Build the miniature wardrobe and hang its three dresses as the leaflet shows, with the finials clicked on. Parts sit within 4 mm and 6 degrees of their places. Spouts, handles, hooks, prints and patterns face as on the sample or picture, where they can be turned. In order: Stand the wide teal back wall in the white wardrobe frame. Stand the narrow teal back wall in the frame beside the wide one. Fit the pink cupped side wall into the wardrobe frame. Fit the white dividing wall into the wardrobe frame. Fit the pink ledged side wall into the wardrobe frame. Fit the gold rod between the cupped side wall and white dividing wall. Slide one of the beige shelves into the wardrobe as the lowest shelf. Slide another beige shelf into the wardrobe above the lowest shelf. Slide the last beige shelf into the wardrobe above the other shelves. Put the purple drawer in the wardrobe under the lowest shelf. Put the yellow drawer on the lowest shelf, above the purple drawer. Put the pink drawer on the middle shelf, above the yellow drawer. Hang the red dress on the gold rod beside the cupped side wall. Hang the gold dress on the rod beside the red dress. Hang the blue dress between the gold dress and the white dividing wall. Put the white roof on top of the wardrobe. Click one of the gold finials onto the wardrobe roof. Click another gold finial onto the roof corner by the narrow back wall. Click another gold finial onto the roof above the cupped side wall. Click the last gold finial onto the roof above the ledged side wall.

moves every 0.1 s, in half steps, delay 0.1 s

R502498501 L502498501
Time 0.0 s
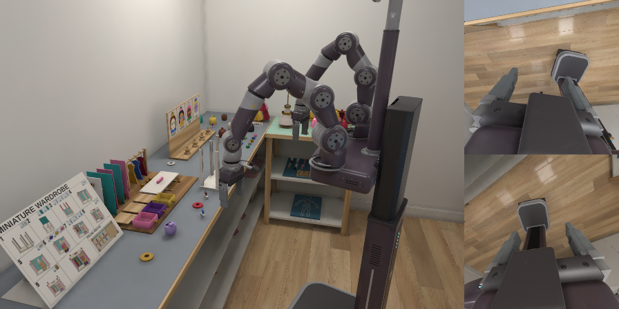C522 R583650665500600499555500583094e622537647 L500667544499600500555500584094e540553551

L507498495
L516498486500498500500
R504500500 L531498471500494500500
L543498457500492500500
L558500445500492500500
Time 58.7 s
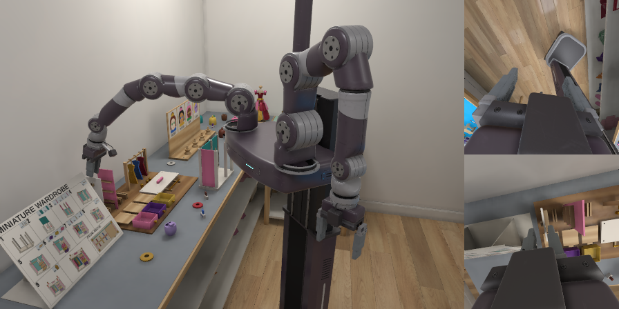C522 R357662587473596507527501596026e431567580 L571647446500600500430500572094e565521457

hold
hold
R503498499
hold
R502504501
R500516500501500498500
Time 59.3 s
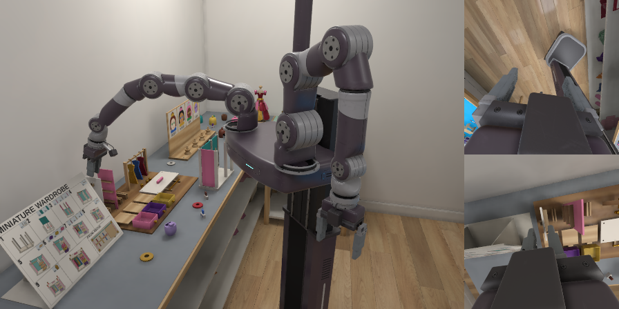C522 R358662588473596507527501596026e431566580 L571647446500600500430500572094e565521457

R500526500
R500532500
R497532501
R499526502
R499516502
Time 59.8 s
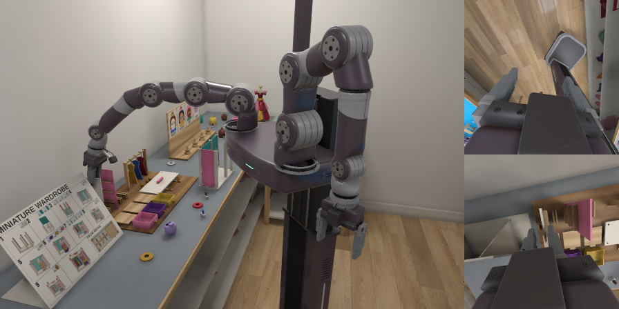C522 R357670588474596507527500596026e430574580 L571647446500600500430500572094e565521457

R500508500
R502504501
hold
hold
R503498499500500500474
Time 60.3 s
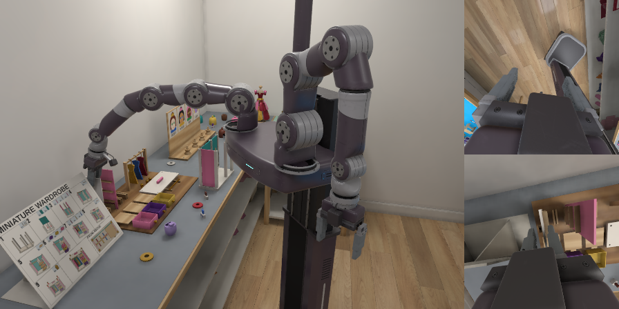C522 R357672588474596507527500596026e430577580 L571647446500600500430500572094e565521457

hold
hold
hold
hold
hold
R500486500
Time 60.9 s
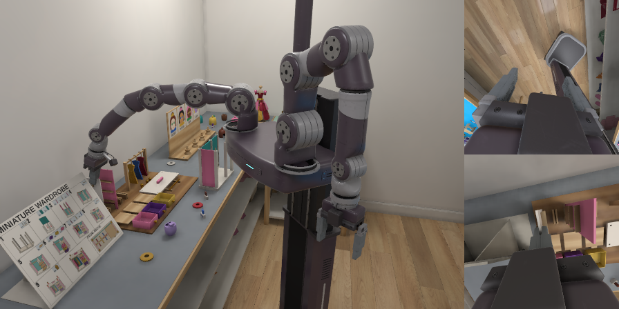C522 R357672588474596507527500596003e430577580 L571647446500600500430500572094e565521457

R502470501
R504454502
R512446502
R530450502
R551458506
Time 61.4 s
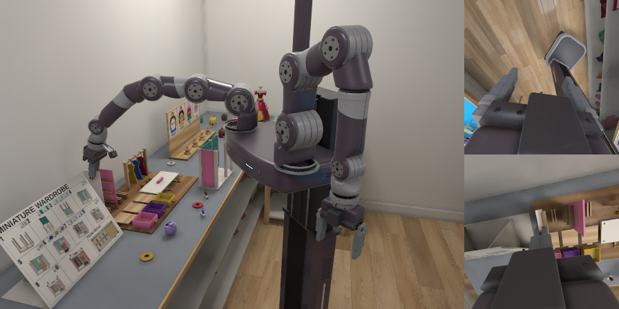C522 R358662588473596507527500596003e430568580 L571647446500600500431500572094e565521457

R571460510
R588458512
R595454518501502498500
R596452528
R594452536
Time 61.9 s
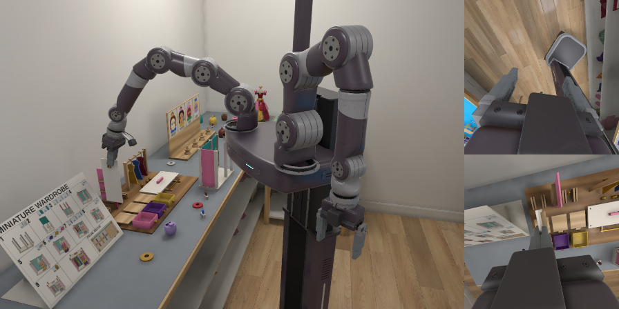C522 R379651592473596508528500596003e439544582 L571647446500600500431500572094e565521457

R588452543499502497500
R584452551
R581452556
R578452559501502498500
R576452562
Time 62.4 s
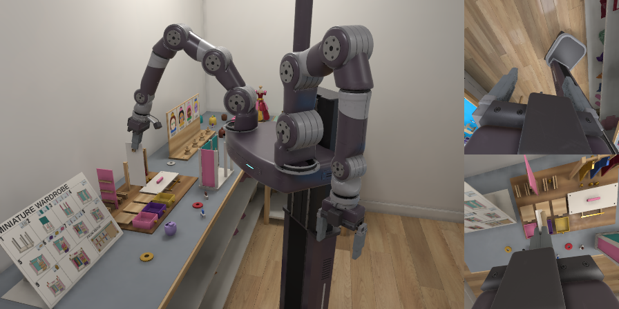C522 R402637605473596508529500596003e455525589 L571647446500600500430500572094e565521457

R574452566
R573454567
R573454567501502498500
R572454569
R570454570
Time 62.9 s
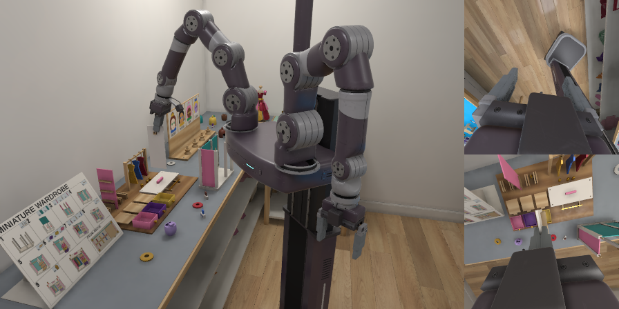C522 R422624623473596508530500595003e472514595 L571647446500600500430500572094e565521457

R569456572
R569456572501502498500
R570458573
R569462574501502498500
R569464574
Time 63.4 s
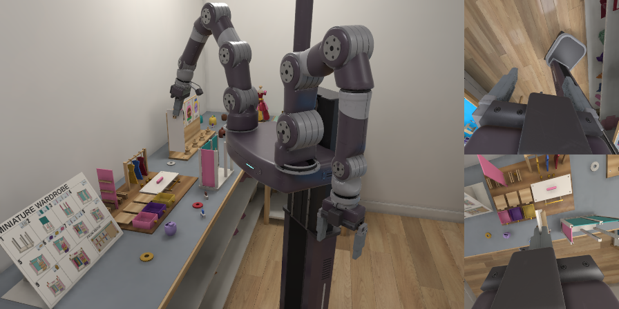C522 R441612643473596508531500595003e487508599 L571647446500600500430500572094e565521457

R570468577
R570472577501502498500
R572478578
R572486578501502498500
R572498578
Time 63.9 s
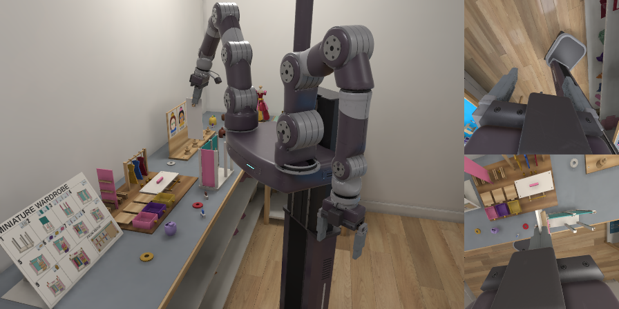C522 R460605664473596508532501595003e496508605 L571647446500600500430500572094e565521457

R571510580
R568522578501502498500
R564528572
R554526560502502501500
R541520546502502501500
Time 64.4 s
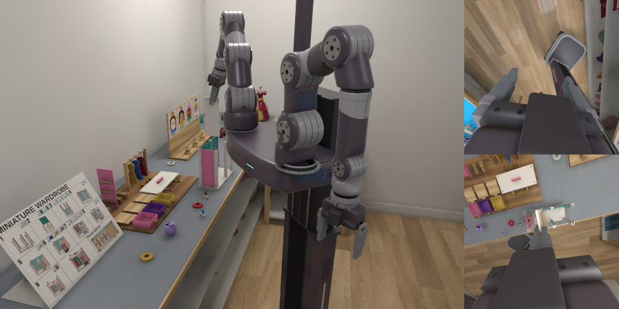C522 R478610684474596508533501594003e502516620 L571647446500600500430500572094e565521457

R527514530
R518508518
R509504509
R504502505
hold
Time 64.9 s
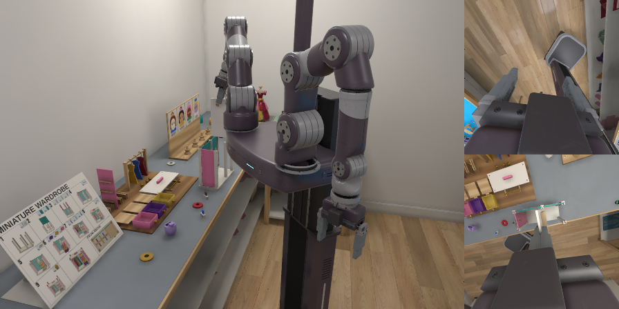C522 R484613691473596509534501594003e505521626 L571647446500600500430500572094e565521457

hold
hold
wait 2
R496498495
R494498495
hold
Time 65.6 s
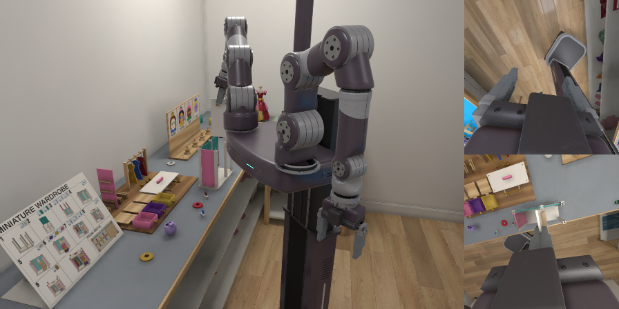C522 R484613691473596509534501594003e505521627 L571647446500600500430500572094e565521457

hold
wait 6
R495500502500502500500
R493506505
R494512503
R497516501
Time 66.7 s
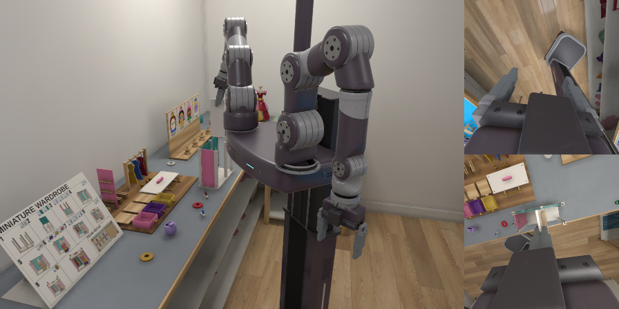C522 R483614692473596509535501594003e504521627 L571647446500600500430500572094e565521457

R498516499
R499512497
R497508496
R497504496
hold
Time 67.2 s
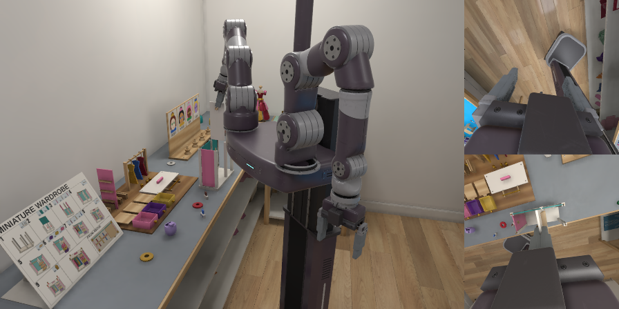C522 R483618692473596509535501594003e504523629 L571647446500600500430500572094e565521457

hold
R499498497
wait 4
R499504497
R501508498
R500508500
R498508499
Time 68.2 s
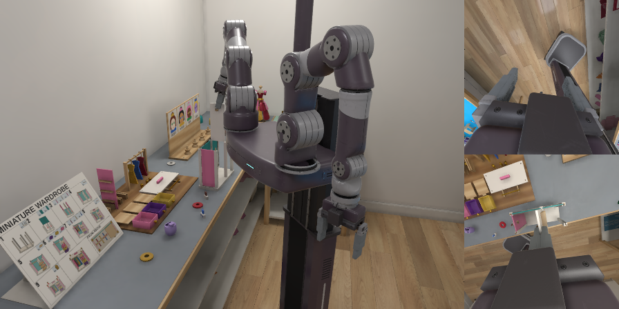C522 R483620692473596509535501594003e504524630 L571647446500600500430500572094e565521457

R499506497
R499504497
hold
hold
hold
R497512496
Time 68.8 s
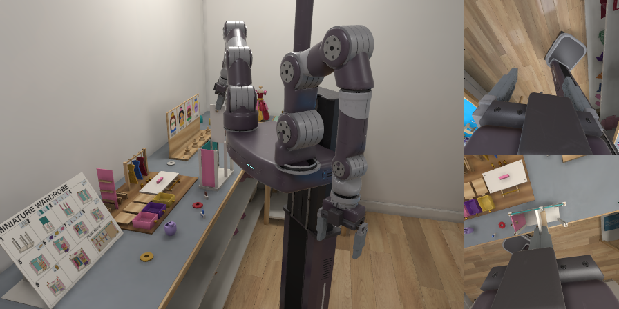C522 R483622692473596509535501594003e504525630 L571647446500600500430500572094e565521457

R497528496
R498548499
R498562499
R498572499
R498576499
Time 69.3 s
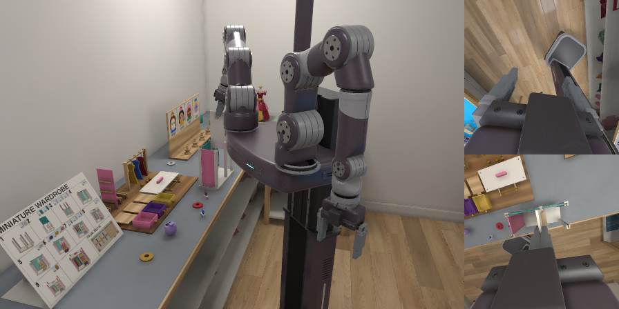C522 R483632692473596509535501594003e504530634 L571647446500600500430500572094e565521457

R498576499
R498578499
R498578499502502501500
R498578499
R498570499
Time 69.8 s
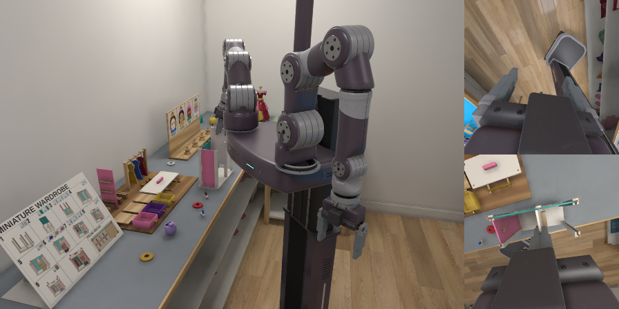C522 R483654692474596509535501594003e503544642 L571647446500600500430500572094e565521457

R498560499
R498542499
R498526499
R499514497
R499508497
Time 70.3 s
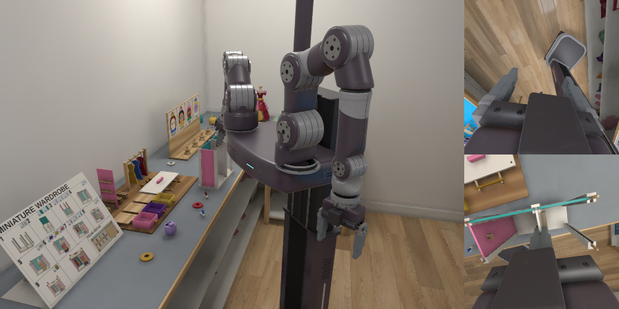C522 R483669692474596509535501594003e503556647 L571647446500600500430500572094e565521457

hold
hold
R498500499501500498517
hold
R498500499500500500500
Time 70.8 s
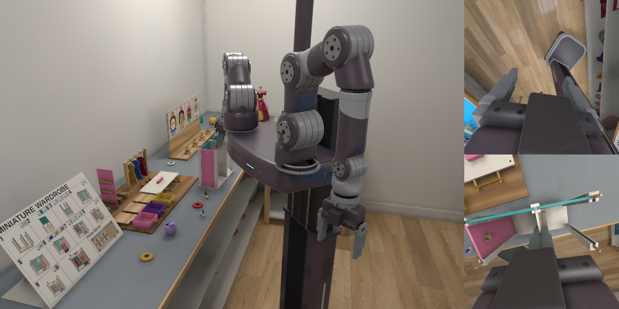C522 R483670692474596510535500593019e502557647 L571647446500600500430500572094e565521457

hold
R499496497
hold
hold
hold
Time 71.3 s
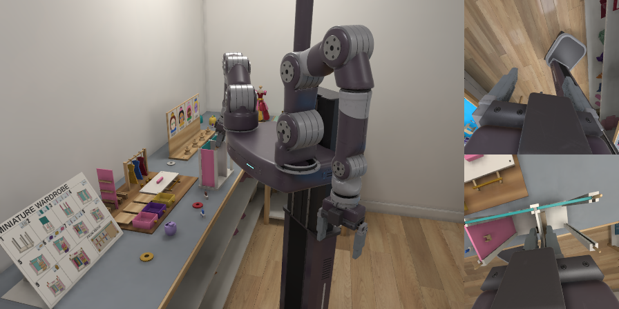C522 R483670692474596510535500593020e502557647 L571647446500600500430500572094e565521457

R499484497
R499468497
R498452495
R493442492
R474450484
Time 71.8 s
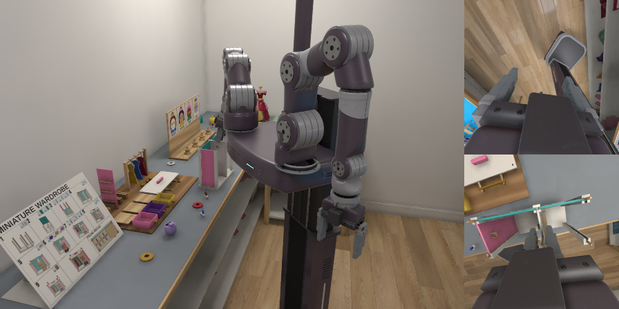C522 R483662692474596510536500593020e503552645 L571647446500600500430500572094e565521457

R455462474500498500500
R434468466
R418470458500498500506
R412472452
R410472448500498500500
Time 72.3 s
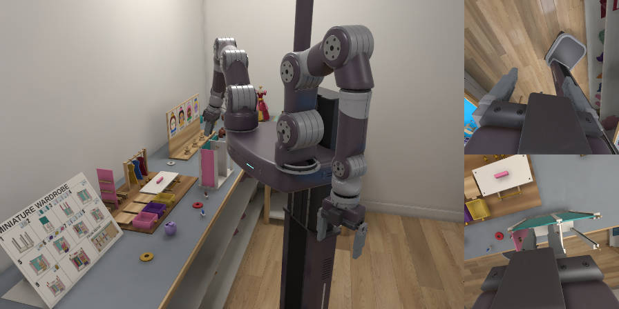C522 R467652684474596510535499594026e494541639 L571647446500600500431500572094e565521457

R408474443499496502500
R409480441499496502500
R411492438498496499500
R412500436498494499500
R413506434
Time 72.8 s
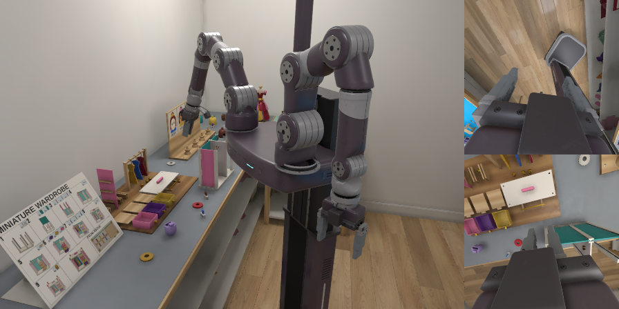C522 R442648668475596509532499595026e479535629 L571647446500600500430500572094e565521457

R413510434499496502500
R413514434
R412514436
R412514436499498502500
R411514438
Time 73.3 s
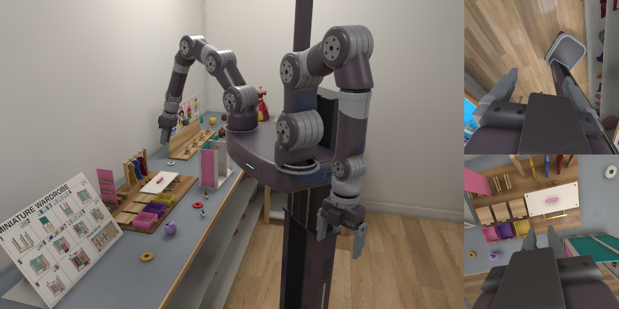C522 R419652650474596508529500596026e464537620 L571647446500600500430500572094e565521457

R412514439
R413514437
R412516436
R411516438499498502500
R412514439
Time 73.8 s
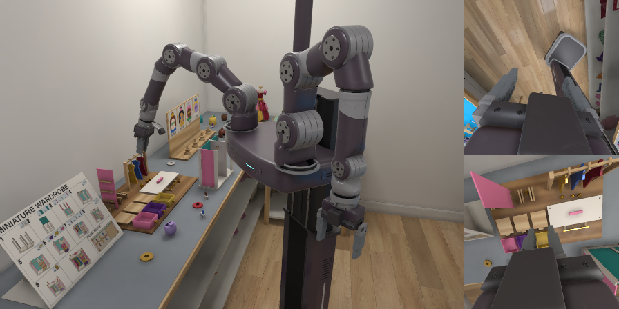C522 R395656633474596508529500596026e449544609 L571647446500600500430500572094e565521457

R412514439
R416516440
R420516442
R431512451
R447508463
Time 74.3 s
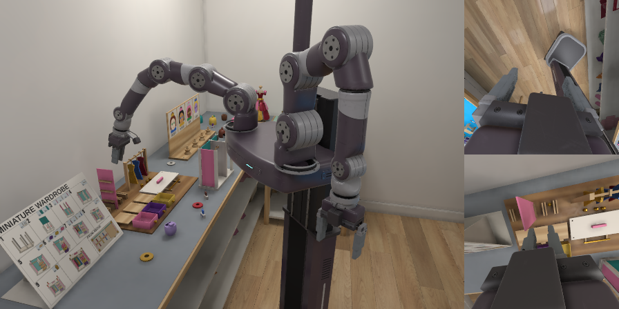C522 R372661616474596507528500596026e437556598 L571647446500600500430500572094e565521457

R466506475
R479502484
R489500492
R495500497
R498500499
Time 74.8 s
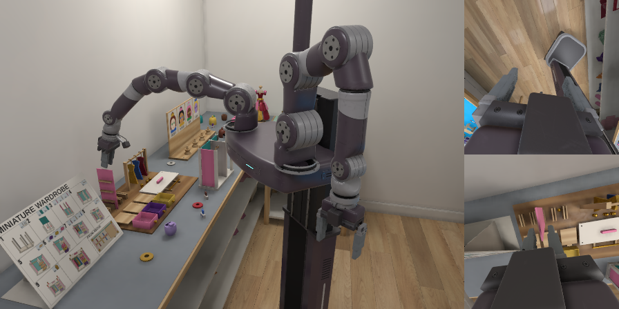C522 R364662610474596507528501596026e434564593 L571647446500600500430500572094e565521457

hold
hold
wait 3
R506496501
hold
R504498502
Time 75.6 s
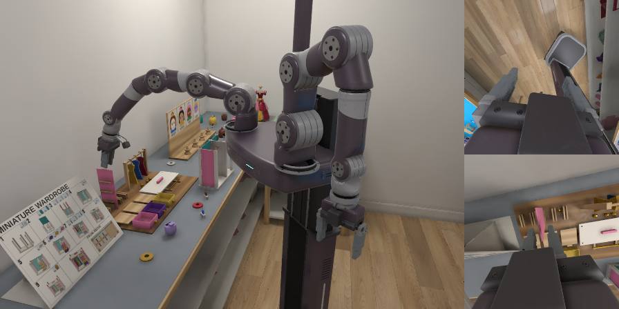C522 R364662611473596507528501596026e434564593 L571647446500600500430500572094e565521457

hold
hold
R500510500500498500500
R497522501
R497530501
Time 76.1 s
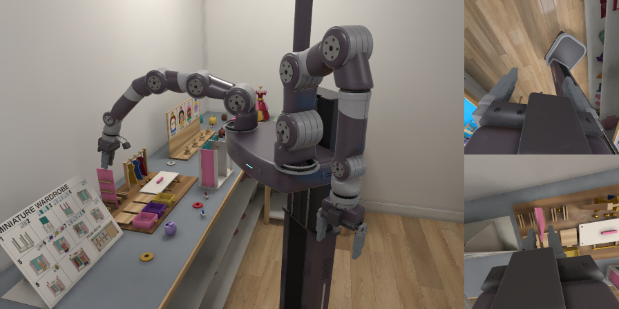C522 R364664611474596507527501596026e433565593 L571647446500600500430500572094e565521457

R497532501
R499526502
R499518502
R500510500
R503506499
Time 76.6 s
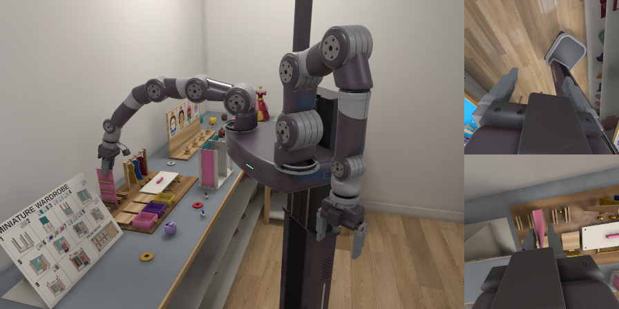C522 R363672611474596507527501596026e432573594 L571647446500600500430500572094e565521457

hold
hold
R500498500502500501474
hold
R503498499500500500500
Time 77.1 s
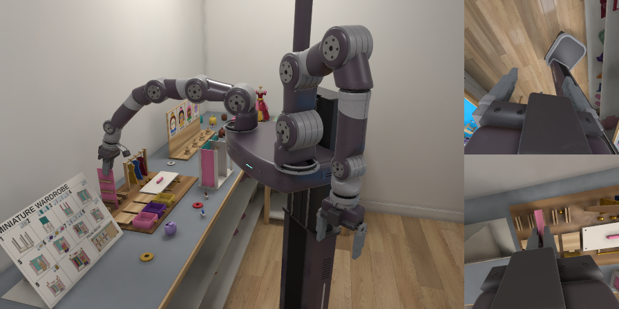C522 R363672611473596507527500596004e432574594 L571647446500600500430500572094e565521457

hold
hold
hold
R503488499
R503474499
R503456499
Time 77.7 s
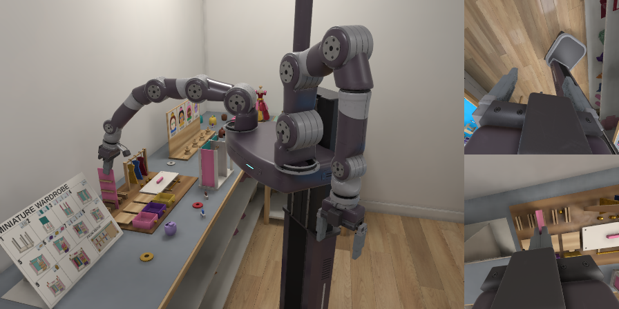C522 R363671611473596507527500596003e432573594 L571647446500600500430500572094e565521457

R507446499
R523448494
R539456491
R547464488
R544472489
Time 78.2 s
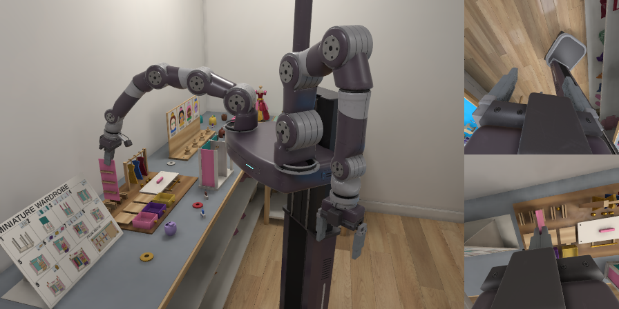C522 R368659610473596507527500596003e435558593 L571647446500600500430500572094e565521457

R531480492
R521486495
R513492496
R508494497
hold
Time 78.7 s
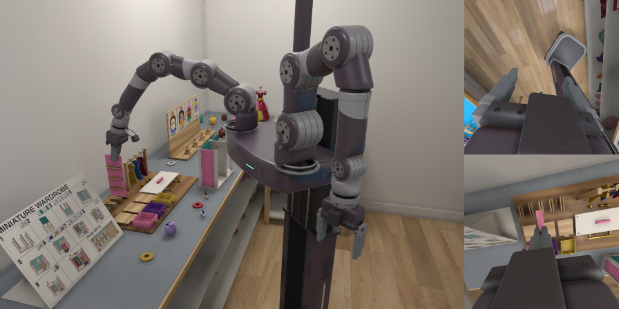C522 R375654608473596507527500596003e439549592 L571647446500600500430500572094e565521457

hold
R502498501
hold
B500499499
B496495490
B490489473
B483482456
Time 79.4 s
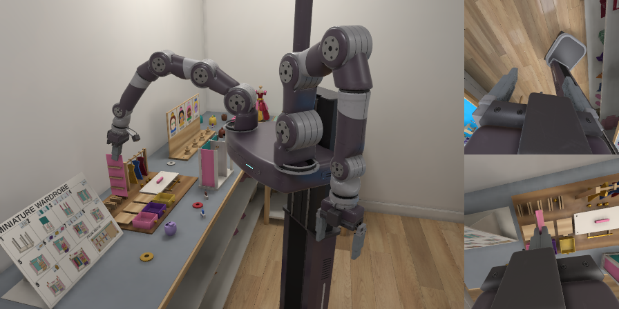C522 R376654610474596508528500596003e440549594 L570647446500600500431500573094e564521458

B479477445
B478474441
B479476445
B483481456
B490489472
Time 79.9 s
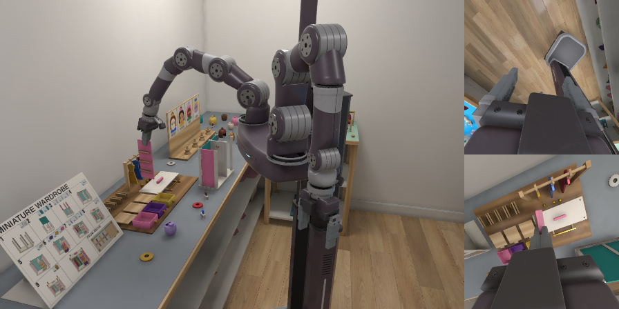C522 R400654658475596512546501589003e459548629 L558647459500600499447501585094e554521470

B496496489
hold
hold
hold
hold
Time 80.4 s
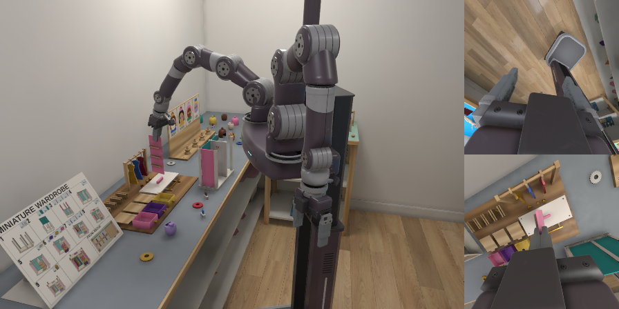C522 R407654667476596514551500586003e464548636 L555647460500600500451500587094e552522473

hold
hold
hold
hold
hold
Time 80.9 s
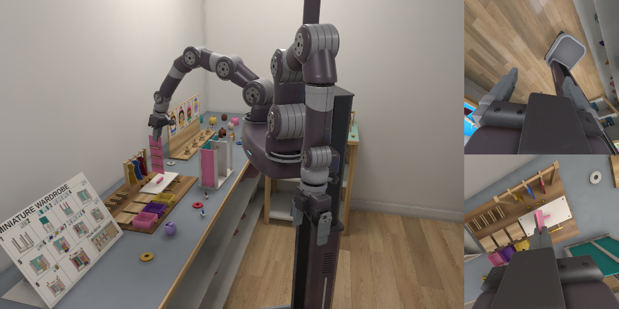C522 R407654668476596514551500586003e464549636 L555647461500600500451500587094e552521473

R510490507
R520482517
R534470526
R547460536500498500500
R557450546
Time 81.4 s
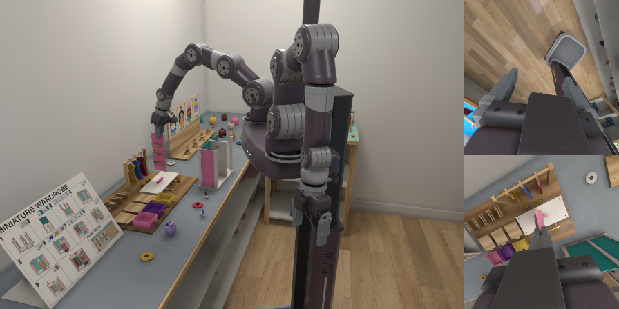C522 R411651671476596514551500586003e467545638 L555647461500600500451500587094e552521473

R564444551501498498500
R568442556501498498500
R568442556500498500500
R569440554500496500500
R570440552
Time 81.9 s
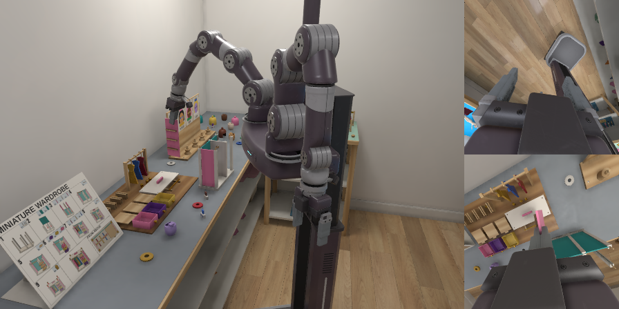C522 R428636686475596514549500587003e481533644 L555647461500600500451500587094e552521473

R572440549501498498500
R574442548501496498500
R576442544499496497500
R579442539499496497500
R582444534501494498500
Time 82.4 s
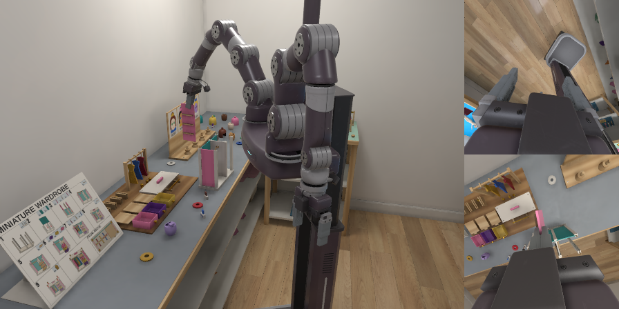C522 R447620700475596513546500589003e495524646 L555647461500600500451500587094e552521473

R585446528501494498500
R589454524500494500500
R594466522500494500500
R594490519499492497500
R588512517499492497500
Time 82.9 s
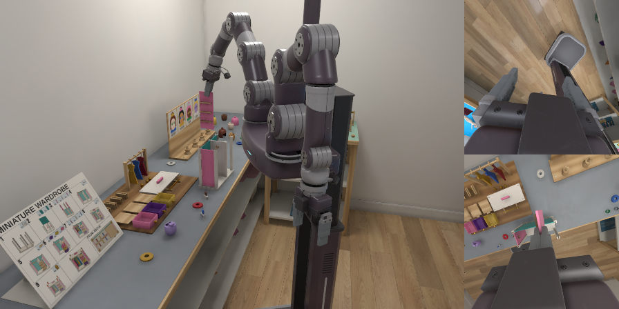C522 R471607708473596512540500592003e510517646 L555647461500600500451500587094e552521473

R571524515
R553524512500496500500
R533520506
R520512501
R512506499
